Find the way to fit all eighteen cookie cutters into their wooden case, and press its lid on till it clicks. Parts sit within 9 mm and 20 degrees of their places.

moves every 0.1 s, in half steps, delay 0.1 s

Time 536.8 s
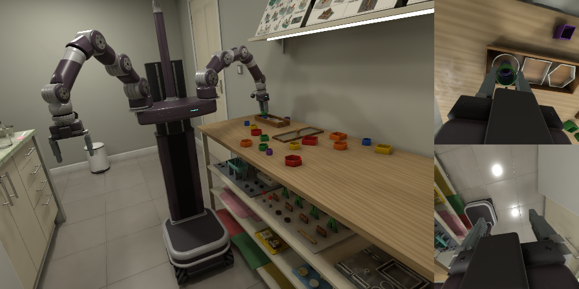C520 R362575456500600500407499462094e378476509 L575603693511599504541499409043e533499654

hold
hold
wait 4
L501500498
hold
hold
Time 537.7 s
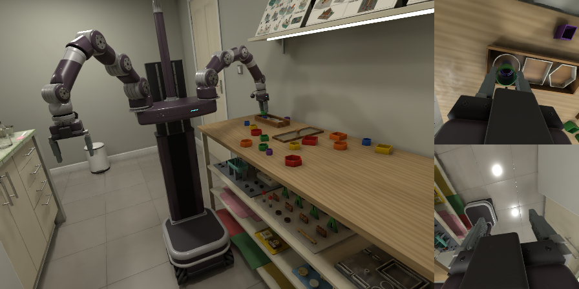C520 R363575456500600500407499462094e378476509 L575603693511599505541500409043e533499654

L500498500
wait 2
L499506497
L499514497
L500518500
L500518500
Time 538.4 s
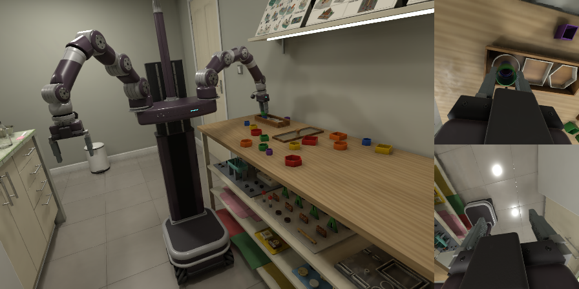C520 R363575456500600500407499462094e378476509 L575605692511599504541500409043e533501655

L500526500
L498534499
L498530499
L498520499503500499514
L500508500503500499505
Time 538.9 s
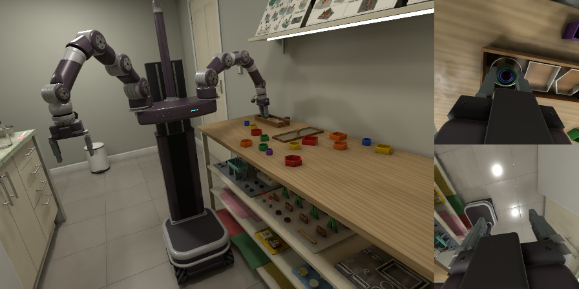C520 R363575456500600500407499462094e378476509 L575612692511599504541500409043e534506656

hold
hold
hold
hold
L500496500
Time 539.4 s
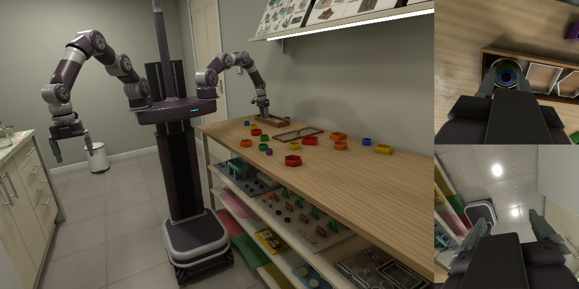C520 R363575456500600500407499462094e378476509 L575613692511599505541500409048e535506656

L500478500
L496462494
L480462466497500503500
L461472433496500505528
L448482409498500508500
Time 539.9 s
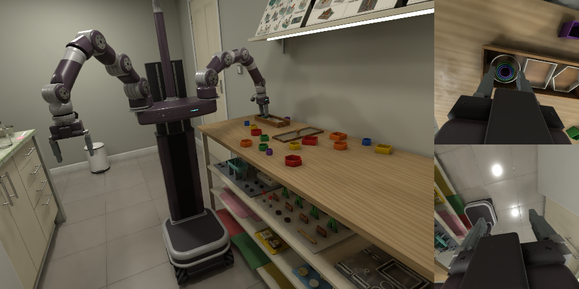C520 R363575456500600499407499462094e378476509 L573607688510599504541500409048e533497652

L441490397498500508500
Re500502500 L441496392496500507500e499450460
L441500392495502509500
L441500392495502509500
L441500397495500509500
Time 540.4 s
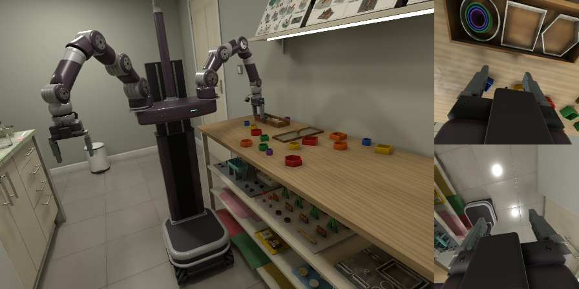C520 R363575456499600499407499462094e378476509 L557605659504600502540500408076e532485641

L448500409496500507500
L459500427
L476500458497500503500
hold
hold
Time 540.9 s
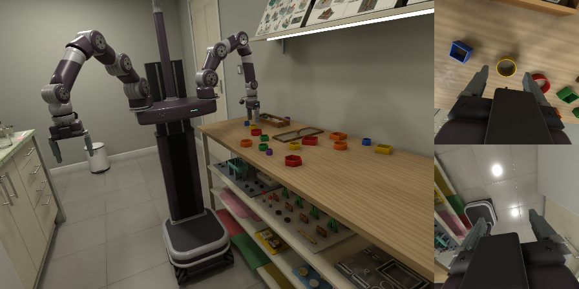C520 R362575456500600500407499462094e378476509 L548605644500600500540500409076e532481634

hold
hold
hold
L499522502
L499542504500500500488
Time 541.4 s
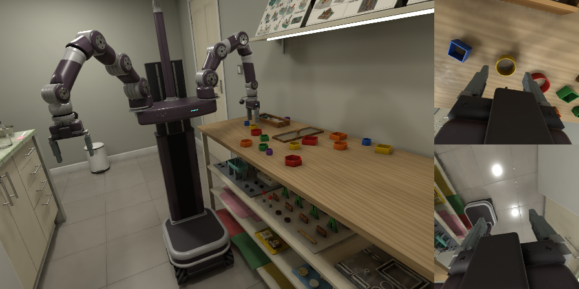C520 R362575456500600500407500462094e378476509 L548606644500600500540500409076e533483635

L499548504
L499540502
L502524501
hold
hold
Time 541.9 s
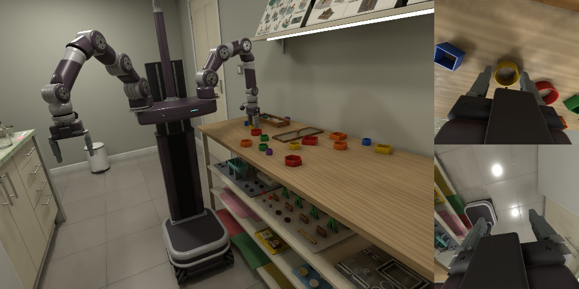C520 R363575456500600500407499462094e378476509 L548616644500600500540500409064e536490637

L498498499500500500484
hold
hold
L499498502500502500495
hold
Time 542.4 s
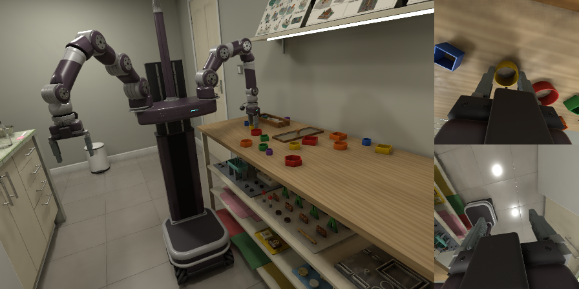C520 R363575456500600500407499462094e378476509 L548615644500600500540500409051e536490637

hold
L499492502
L503468505
L506444513
L520436540500498500500
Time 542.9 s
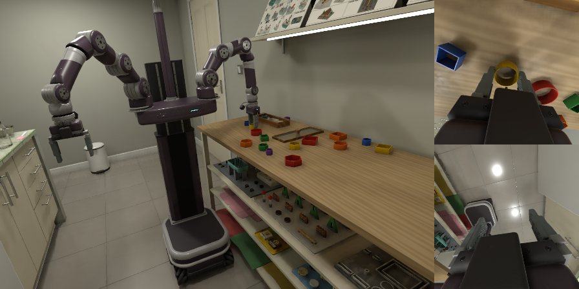C520 R363575456500600500407499462094e378476509 L549609646500600500540500408051e534485636

L536442569
L550462592
L555484602
L558496605
L557500603
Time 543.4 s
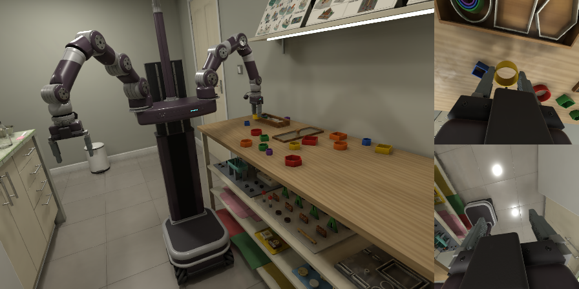C520 R362575456500600500407500462094e378476509 L559601665499600499540500409051e532486644

L557500603
L554502600
L546508585
L534514564
L518510535
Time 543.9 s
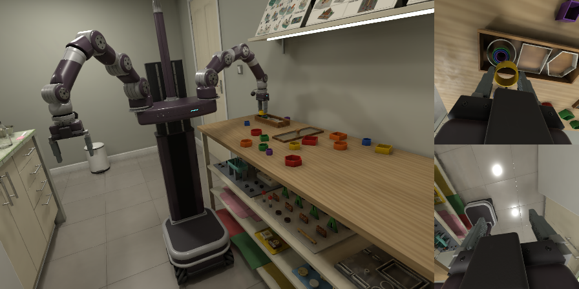C520 R363575456500600500407500462094e378476509 L573602689499600499541500409051e535501654

L507504511
L502500501501498498500
L499498497
hold
hold
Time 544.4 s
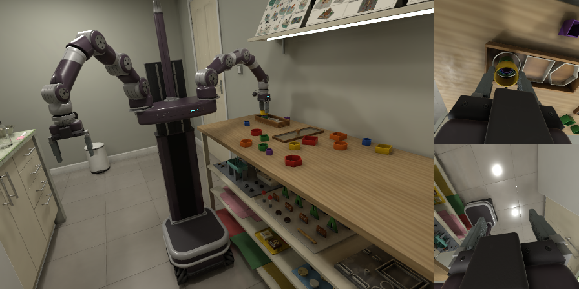C520 R363575456500600500407499462094e378476509 L574603692500600500541500409051e535503655

hold
L500508500
L498514499
L498518499
L498518499
L498526499
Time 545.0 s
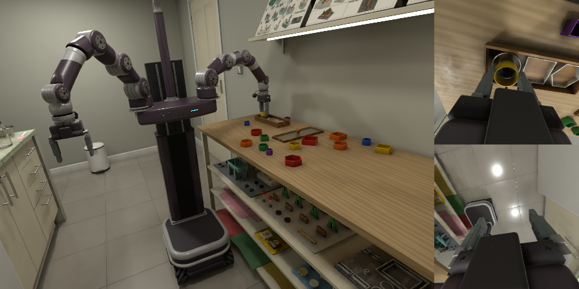C520 R363575456500600500407499462094e378476509 L574606692500600500541500409051e536506655

L498534499
L498532499
L500520500501500498515
L500508500500500500505
L498498499
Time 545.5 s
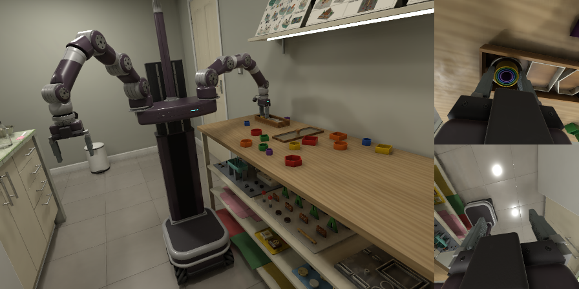C520 R363575456500600500407499462094e378476509 L574613692500600500541500409065e537511656

L500478500
L505462497501500498500
L534460486504500493500
L568468472506498487496
L594482463508498484500
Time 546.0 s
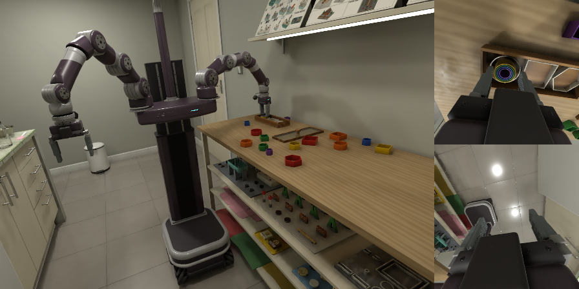C520 R362575456500600500407499462094e378476509 L581606689504600502542500409052e538506653

L608492460508498482500
L611498456508498482500
L610498458508496482500
L594498463508498484500
L571498471506498487500
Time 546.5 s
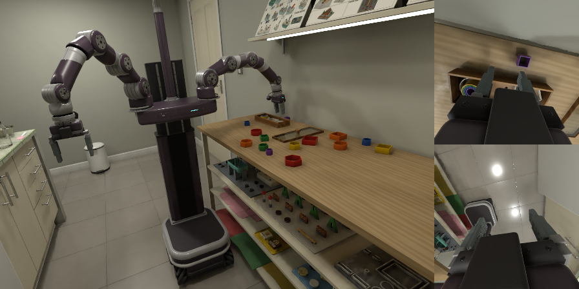C520 R363575456500600500407499462094e378476509 L606605680517598509544500410052e548512643

L539498483
L514498496
hold
hold
hold
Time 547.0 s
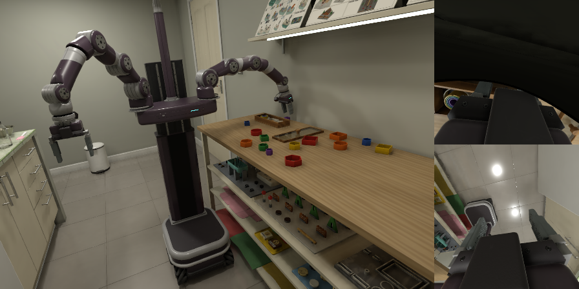C520 R363575456500600500407499462094e378476509 L614605677521597511544500410052e550515641

L498498499
hold
hold
L496516499
L496536501500502500488
L496544501
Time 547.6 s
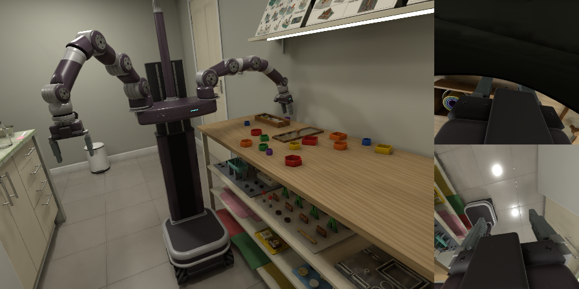C520 R363575456500600500407499462094e378476509 L613609677521597511544500410050e550517642

L496538499
L498520499
L498506499
hold
L498498499499500497484
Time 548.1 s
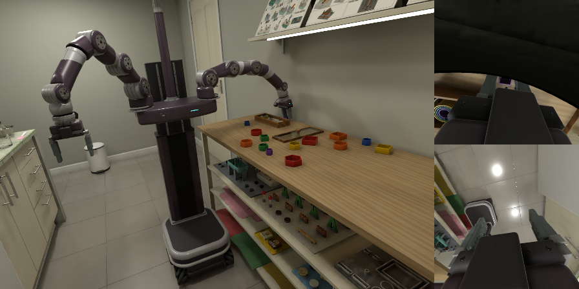C520 R363575456500600500407499462094e378476509 L613614677521597511544500410040e550521642

hold
L498498499500500500500
L498498499500500500494
L498498499500500500500
L497496501
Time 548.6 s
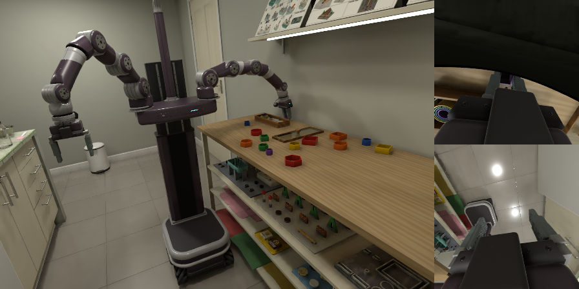C520 R363575456500600500407499462094e378476509 L613614677522597510544500410027e550521642

L497490501
L496466501
L486444498
L455432496
L423436492499502502500
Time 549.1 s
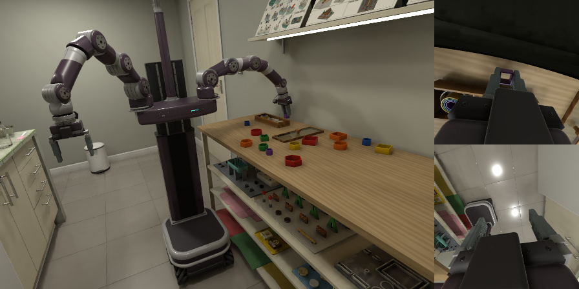C520 R363575456499600500407499462094e378476509 L610605677522597511544500410027e548510642

L396456489
L388484489499502502500
L402506491499502502500
L428514493
L459512495
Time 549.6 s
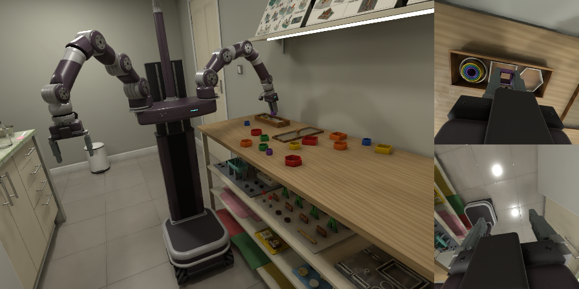C520 R362575456500600500407499462094e378476509 L586601674523597510542500409027e537493643

hold
hold
hold
hold
L499508502500502500500
L499518502500504500500
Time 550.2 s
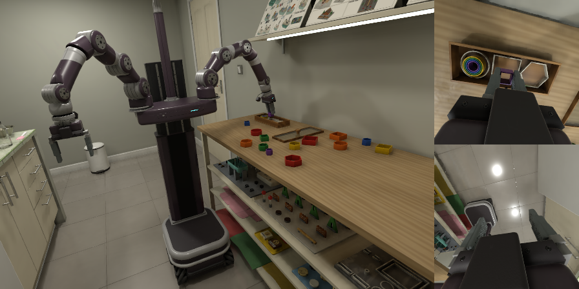C520 R363575456500600500407499462094e378476509 L584602674522597510542500409027e537493643

L500526500
L500526500
L498530499
L498530499
L498524499
